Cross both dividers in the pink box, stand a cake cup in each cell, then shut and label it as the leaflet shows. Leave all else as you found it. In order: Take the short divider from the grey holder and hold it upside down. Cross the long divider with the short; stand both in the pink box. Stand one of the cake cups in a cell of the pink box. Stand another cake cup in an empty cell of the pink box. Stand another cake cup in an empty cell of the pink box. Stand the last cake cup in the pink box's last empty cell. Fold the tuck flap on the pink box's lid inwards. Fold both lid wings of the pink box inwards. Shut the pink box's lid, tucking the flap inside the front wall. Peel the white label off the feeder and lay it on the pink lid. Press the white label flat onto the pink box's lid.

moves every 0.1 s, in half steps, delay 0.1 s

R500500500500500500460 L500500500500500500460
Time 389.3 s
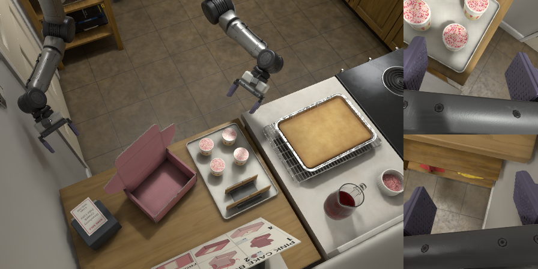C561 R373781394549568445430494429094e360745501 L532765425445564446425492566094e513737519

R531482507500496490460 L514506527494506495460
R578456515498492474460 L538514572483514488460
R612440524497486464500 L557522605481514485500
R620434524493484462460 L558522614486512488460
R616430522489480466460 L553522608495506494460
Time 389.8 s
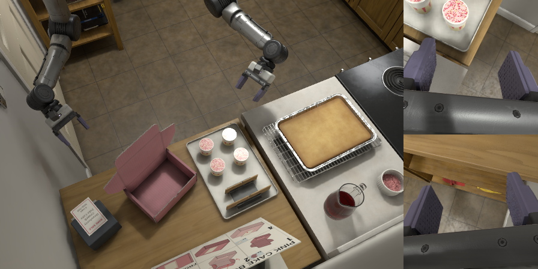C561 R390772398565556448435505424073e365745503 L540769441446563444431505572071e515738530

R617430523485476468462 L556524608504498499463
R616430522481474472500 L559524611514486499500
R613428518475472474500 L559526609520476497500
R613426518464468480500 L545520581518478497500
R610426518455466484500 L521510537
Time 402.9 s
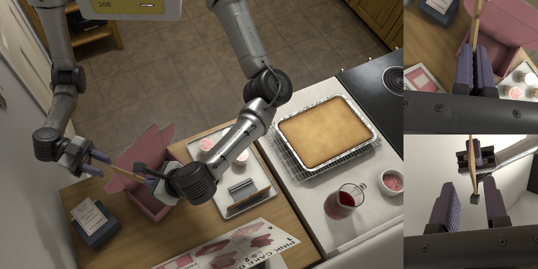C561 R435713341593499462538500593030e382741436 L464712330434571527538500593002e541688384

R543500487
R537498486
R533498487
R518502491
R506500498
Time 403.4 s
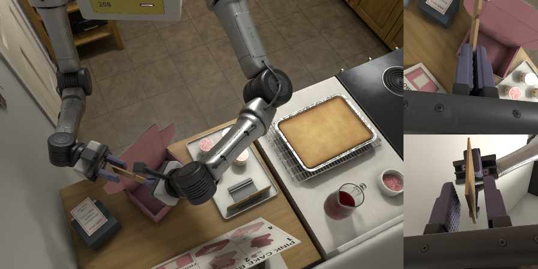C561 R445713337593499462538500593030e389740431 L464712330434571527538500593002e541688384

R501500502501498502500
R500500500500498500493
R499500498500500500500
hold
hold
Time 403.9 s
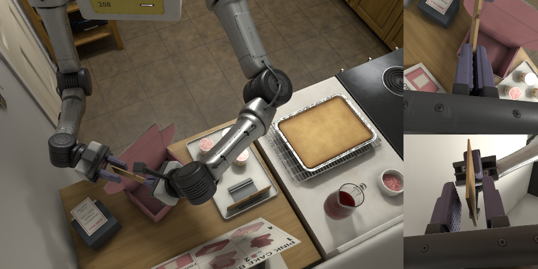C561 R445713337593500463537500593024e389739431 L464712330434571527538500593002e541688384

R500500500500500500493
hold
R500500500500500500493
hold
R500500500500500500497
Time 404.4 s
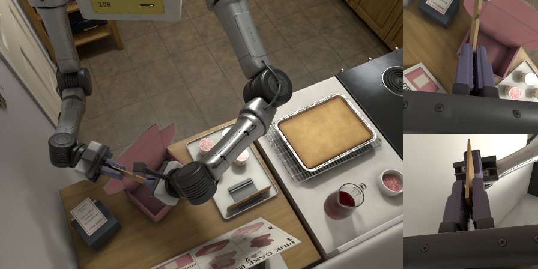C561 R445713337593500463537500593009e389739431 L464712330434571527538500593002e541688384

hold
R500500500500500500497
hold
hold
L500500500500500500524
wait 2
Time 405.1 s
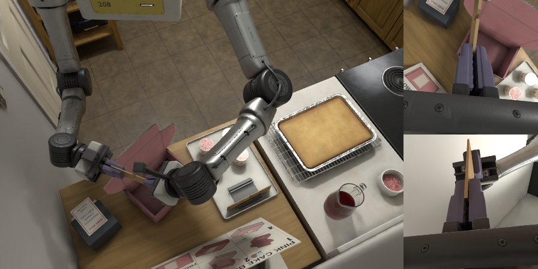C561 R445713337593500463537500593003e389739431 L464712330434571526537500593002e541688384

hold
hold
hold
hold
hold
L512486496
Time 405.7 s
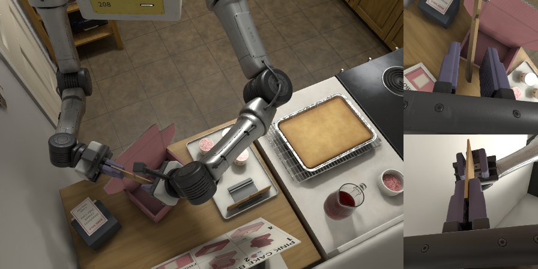C561 R445713337593500463537500593003e389739431 L464712330434571526537500593026e541688384

L535462486
L556464484491506502504
L565498495476514506500
R506494501488498514500 L570540512463524508500
R516480498470494536500e483486468 L574570524452532510500
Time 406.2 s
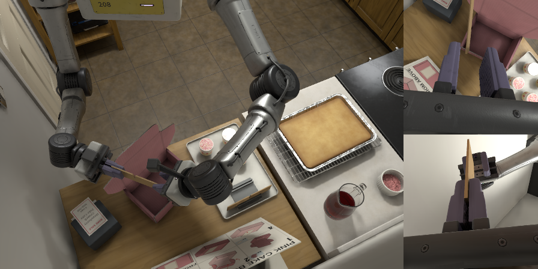C561 R445713337593500463537500593003e389739431 L473707328434571524542508591026e546685386

R522468493455492553500 L576586527443538509500
R527466492449492558500 L578590528441542505500
R524466492449492558500 L575590528442544500500
R524466492449492558500 L575588528442544497500e547518557
R523464490449492558500 L574588526445546495500
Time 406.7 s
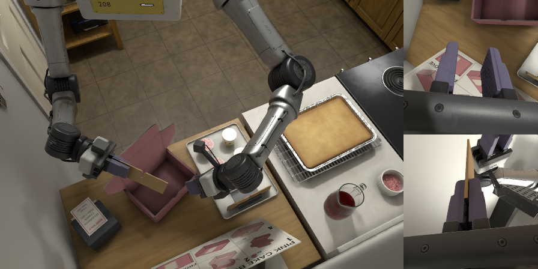C561 R451706336589527463521548585003e382733419 L494729334436576510566549557030e561694402

R523466490449492558500e489458443 L575586528448546492500
R520464490447492556500e493458445 L574584526449548489500
R523464490447492556500e494454446 L574584526449550486500
R521462488447494556500e495452448 L571582526452552484500
R520460487447496556500 L571580526452552481500
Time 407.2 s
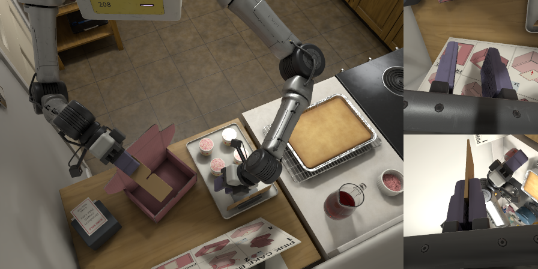C561 R457697333571550450479582553003e379722404 L513752341443582498582557497030e571698416

R521462488447496556500 L571580526456554479500
R521460488447498556500 L571580526460556478500
R520458487446498555500 L567578524462556477500
R521456488446500555500 L567576524464556477500
R521456488446502555500 L565574525466558476500
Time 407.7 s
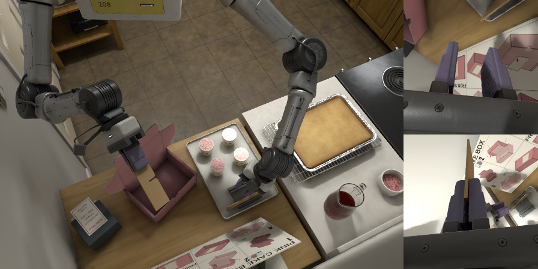C561 R463686329545550426435575511003e379708391 L532773348456589489573529439030e574701425

R523454487446504555500e520448467 L567574524468560475500
R521454488446506555500e522450470 L553558519476548478500
R523452490446508555500 L526528510489524489500
R523450490445508553500
R524450489444510551500
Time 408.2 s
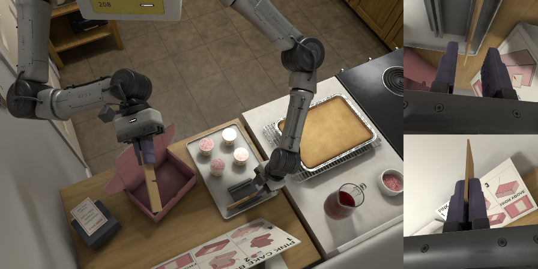C561 R468674326521525405406532488003e384693382 L546789353466593484543500410030e574704429

R519460492457508539500
R509480498479504519500
hold
R500502500500500500500
hold
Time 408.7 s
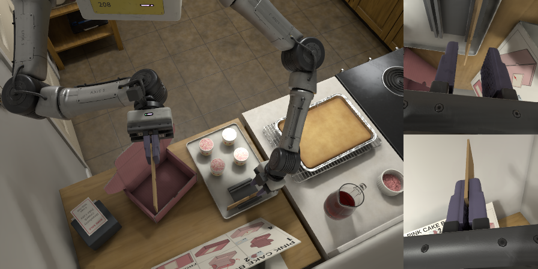C561 R472666325512500401401500488003e387685378 L546788353466593484543500410030e574704429

R500500500 L500512500
L502532499498498501500
L499546498498496501500
L500542500
L502536499
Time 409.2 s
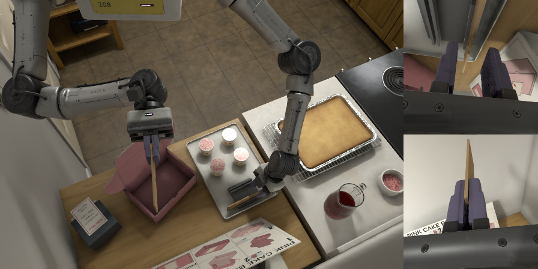C561 R472666325512500401401500488003e387685378 L546794353466593483544500410030e571707428

L502534499
L499526498
hold
hold
L501500502502500499493
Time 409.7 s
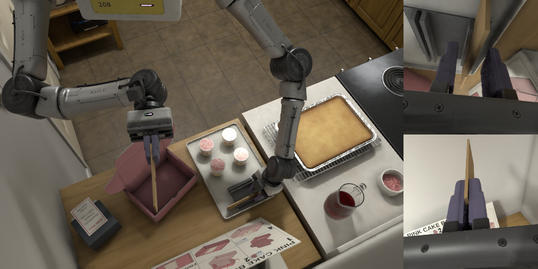C561 R472666325512500401401500488003e387685378 L546801352466592483544500410030e567711427

hold
L500500500
hold
hold
L500500500500500500493
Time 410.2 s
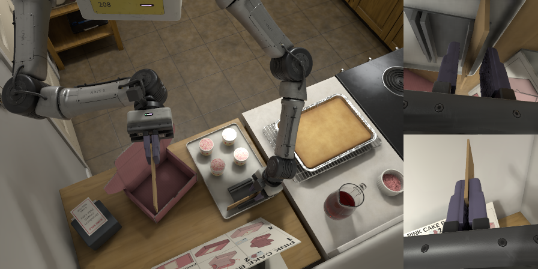C561 R472666325512500401401500488003e387685378 L546801353466593484544500410023e567711427

hold
L500500500500500500493
hold
L500500500500500500497
hold
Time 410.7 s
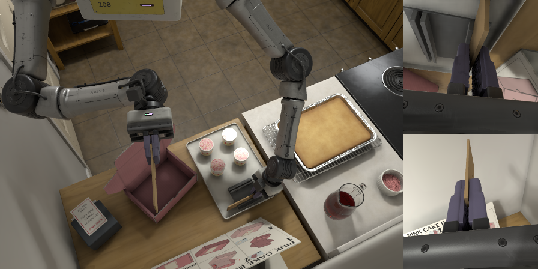C561 R472666325512500401401500488003e387685378 L546801352466593484544500410008e567711427

L500500500500500500497
hold
hold
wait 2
L500472500e520478502
L499442498
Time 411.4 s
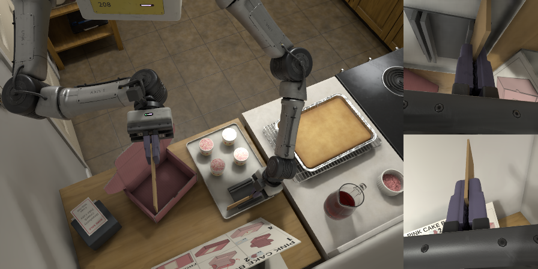C561 R472666325512500401401500488003e387685378 L546801353466593484544500410002e567711427

L494420492
L479414489498504501500
R500500500 L464400480498508501500
L458388472500508500500
L451382470501508502500
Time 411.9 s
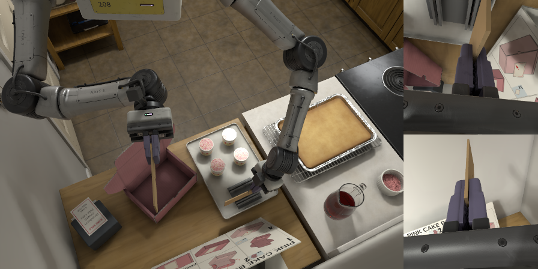C561 R472666325512500401401500488003e387685378 L542781350466593484542499409002e576701428

L448382469501510502500
L448384469500510500500
L450384468500510500500e499466463
L447384468501510502500
L446386466501510502500
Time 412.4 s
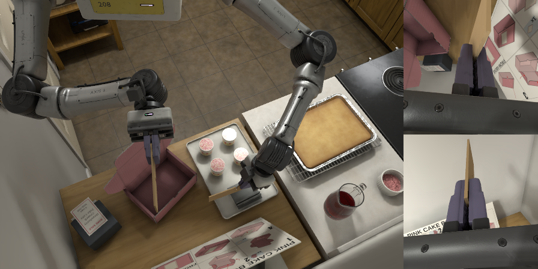C561 R472666325512500401401500488003e387685378 L529750342465593487534499406002e578691421

L442390464500510500500
L441390463500510500500
L438390462500510500500
L438392462500510500500
L435394459500510500500
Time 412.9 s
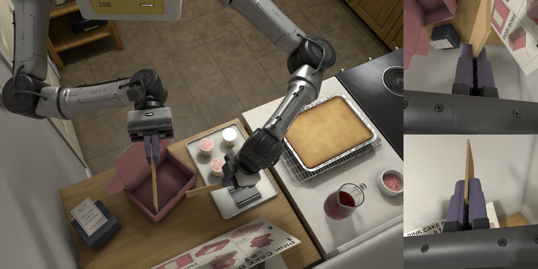C561 R472666325512500401401500488003e387685378 L513720333464593490526500403002e572685407

L432396459500510500500
L430396458500510500500e442454429
L432398459500510500500
L434402460500510500500
L432412464500508500500
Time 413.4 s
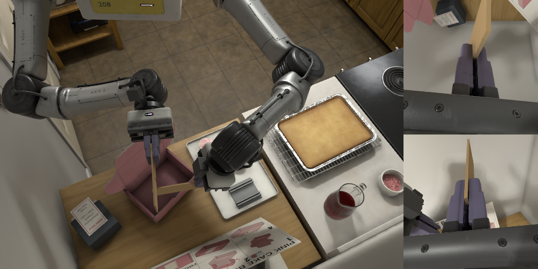C561 R472666325512500401401500488003e387685378 L495692322463593494517500401002e557674389

L431438473498506501500
L437466483
L462488494
L486496498
hold
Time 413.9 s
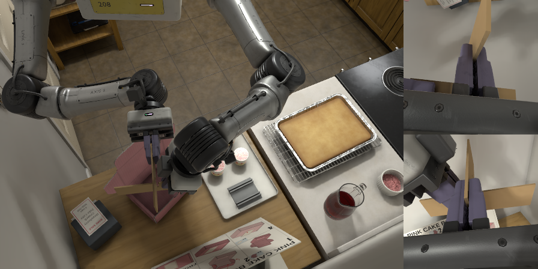C561 R472666325512500401401500488003e387685378 L480678316463593495512500401002e543667379

hold
L502496499
L504490499
L503480498
L502472499
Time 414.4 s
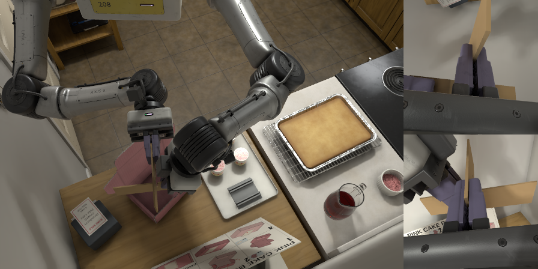C561 R472666325512500401401500488003e387685378 L480677316463593495512500401002e542666378

L500468500
L500468500
L500466500
L500470500
L500474500
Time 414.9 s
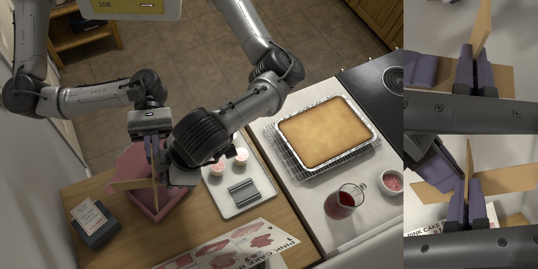C561 R472666325512500401401500488003e387685378 L480669316462593495512500401002e541662377

L502480499
L502490499
hold
L500498500500500500500
hold
hold
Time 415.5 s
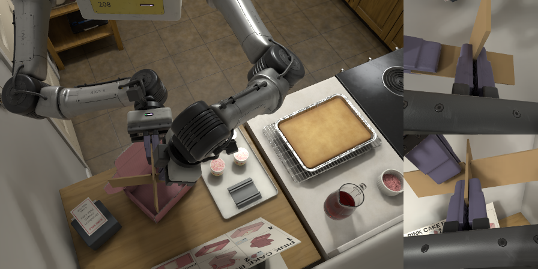C561 R472666325512500401401500488003e387685378 L480665316463593496512500401002e540660377

R498500501503500500500 L502496499
L502494499
L502492499
hold
L502496499
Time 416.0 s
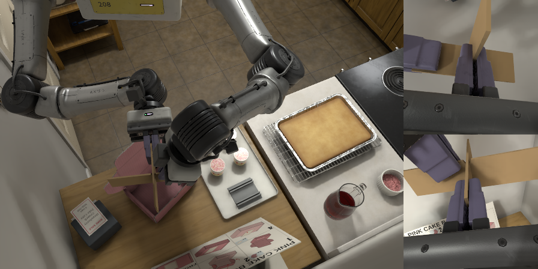C561 R472666325512501401401500488003e387684378 L480664316463593496512500401002e540659376

hold
hold
R500500500500500500500
hold
L500498500
hold
R500500500
hold
hold
hold
R500500500500500500523
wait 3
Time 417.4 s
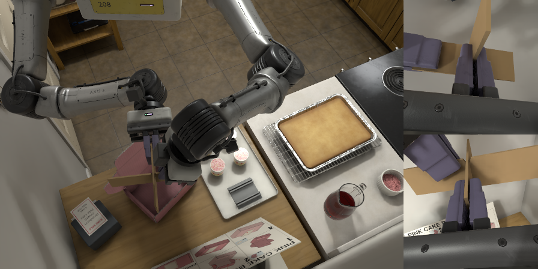C561 R472666325513500401401500487009e387684378 L480664316463593495512500401002e540659376

hold
hold
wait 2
R499500508
R493500541501502502500
R488502573502502499540
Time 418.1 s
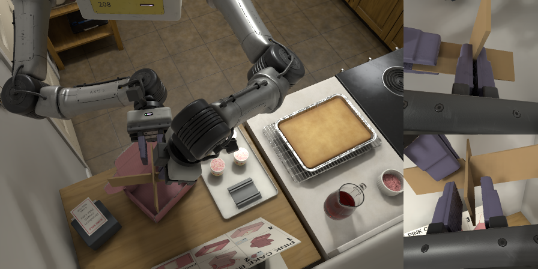C561 R472666325513500401401500487026e387684378 L480663316463593495512500401002e540659376

R484510583504502492500
R476522580507506479500 L499510506500498500500
R466542570515510461500 L495550526500488500500
R455560563521514443500 L491592547500478500500
R451572561524518433500 L489614557500474500500
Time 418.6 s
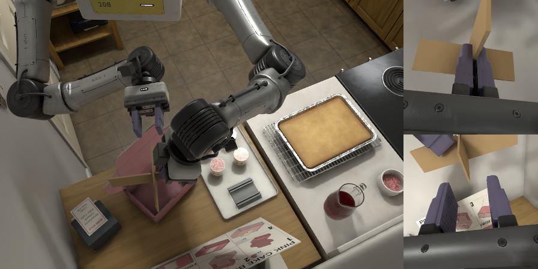C561 R467670345509505401402516492042e386694382 L479667318463593494515500401002e542662378

R451572558524520430500 L489614557500476500500
R450574556524522430500 L489614557501476502500
R449576555524522433500 L487614558501474502500
R450576549524524436500e497600611 L489612557500474500500
R449576545525528438500e500594621 L489610557502476499500
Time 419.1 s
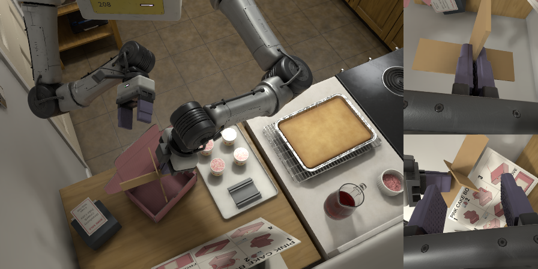C561 R454689360501523403430569516066e383720401 L476698333465593486538500408002e553682389

R450580546527530436500e496578615 L489612557502476499500
R448578540526532439500 L487612555500474500500
R447580536527532441500 L489612557500474500500
R449582535529534442500 L490612556500476500500
R448584530530538444500 L489612554500476500500
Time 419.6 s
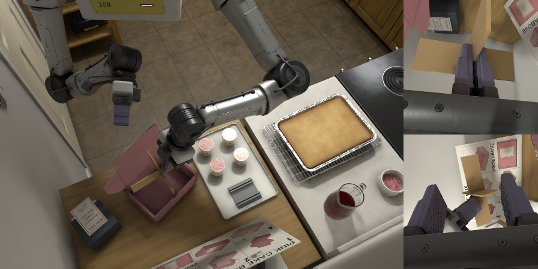C561 R440710371496547412486587547066e382739431 L473727349470593478559500419002e557698400

R447584523529540447500 L487612555500478500500e494552545
R446584519531540448500 L482610549500482500500e488550540
R447586513534540449500 L478610540500488500500
R446588506535542450500 L475608532
R446588499536544455500 L477606526
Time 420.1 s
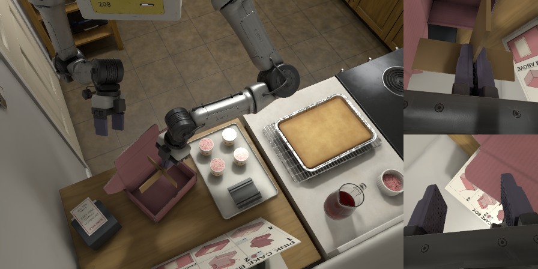C561 R426732378497572430545563563066e380746457 L469757362474593473572500431002e554712411

R445590492537544456500 L481602518
R447592483538544458500 L485592514
R446592473539544459500e512500496 L493552508
R446592463539544459500e510500474 L498516501
R443592453541542461500
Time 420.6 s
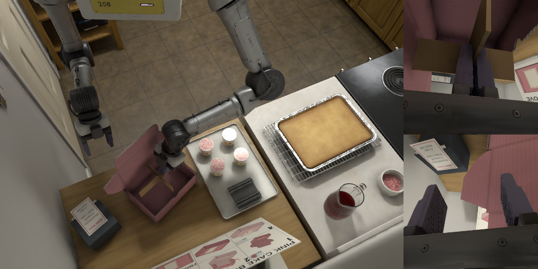C561 R412757375508590458586515549066e384746466 L465781367474593473572500431002e547722418

R451584457536538465500 L502500499
R471550472521524478500
hold
hold
hold
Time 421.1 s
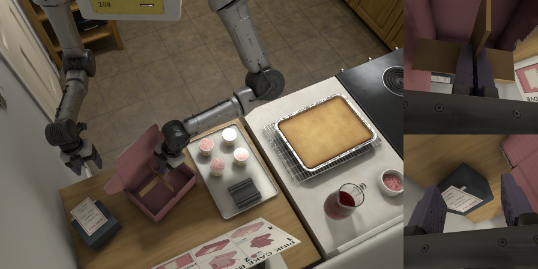C561 R402774366523595477596483524066e387746457 L465781367474593473572500431002e547722417

L499520498
R500500500 L499542498
L497558500
L499562498
L500562500
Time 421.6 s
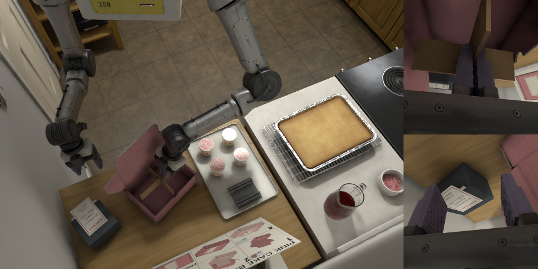C561 R402773367523595477596483524066e386746457 L465789366474593473572500431002e545724419

L500556500e482512503
L500544500e486508501
L500530500500500500518e488506501
L501514502
hold
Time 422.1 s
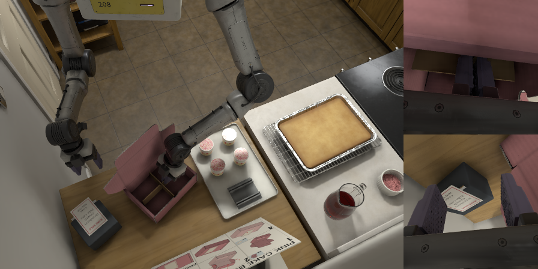C561 R402773366522595476596483524066e386746457 L465802366474593473572500431002e540727420

hold
hold
hold
hold
hold
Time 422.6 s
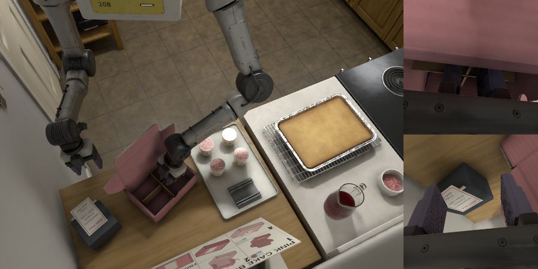C561 R402773366522595476596483524066e386746457 L465802366474593473572500431020e540727420

hold
hold
L499462498
L500426500
L507416499500506500500
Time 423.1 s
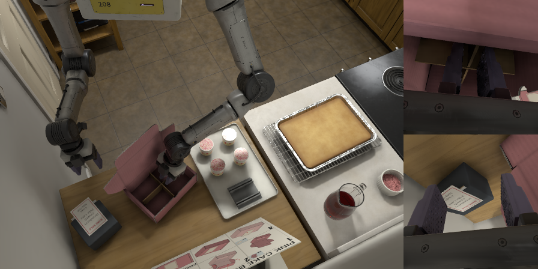C561 R402773367522595477596483524066e386746457 L465797366474593473572500431020e541727420

L516432505499516498500
L533458510499532498500
L549484515500548497500
L558498516500556497500
L558502516500558497500
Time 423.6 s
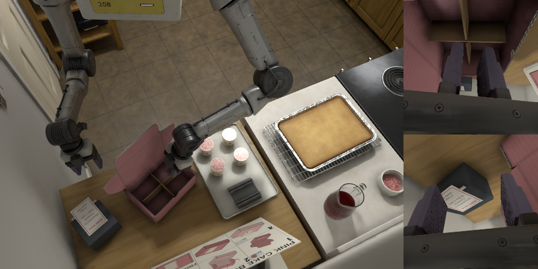C561 R402773367523595476596483524066e386746457 L473785369469593481551499414020e553718417

L559504517500560497500
L562504518500560497500
L562502518500560497500
L562502518502558496540
L562504518502558496540
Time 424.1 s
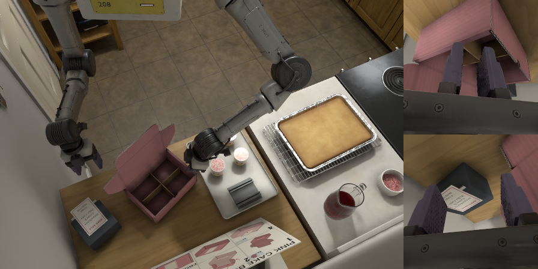C561 R402773366523595476596483524066e386746457 L489785373466594499499498400020e564706415

L562508518500560497540
L563512519500560497540
L563516517500560497540
L563518517500560497540e509482495
L558520516500556497540
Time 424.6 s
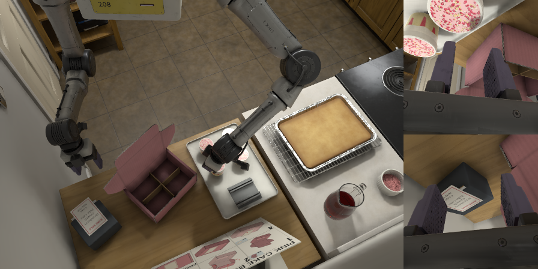C561 R402773366522595476596483524066e386746457 L506788377473595516448499415040e569699415

L537512509500536497500
L514504505
L501500502500502500500
L500500500
hold
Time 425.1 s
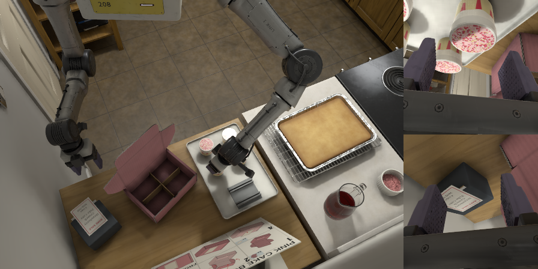C561 R402773366522595476596483524066e386746457 L512791379478595522431500428076e570697414

hold
L499522498
L499544498
L498552501
L500544500
L502526499
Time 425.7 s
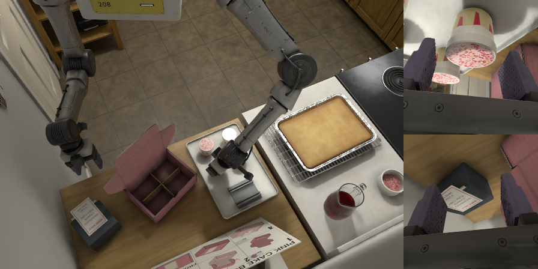C561 R402773367522595476596483524066e386746457 L512798379478595522431500428076e566701414

hold
L500500500
L500500500500500500497
hold
hold
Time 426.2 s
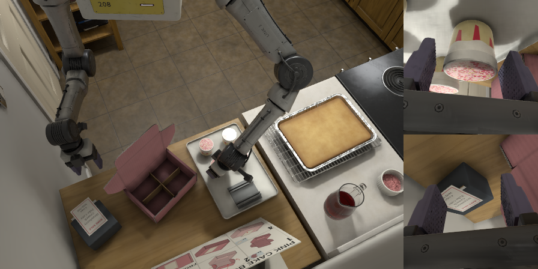C561 R402773366522595476596483524066e386746457 L512801379478595522431500428076e565703414

L500500500500500500497
hold
L500500500500500500497
hold
L500500500500500500497
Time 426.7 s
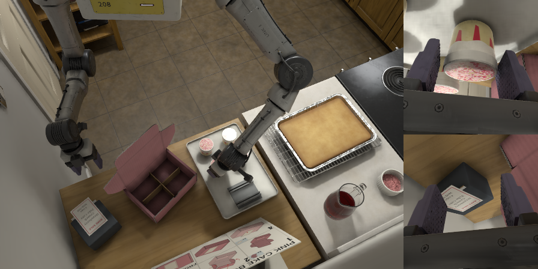C561 R402773366522595476596483524066e386746457 L512801379478595522431500428067e565703414

hold
L500500500500500500497
hold
L500500500500500500497
hold
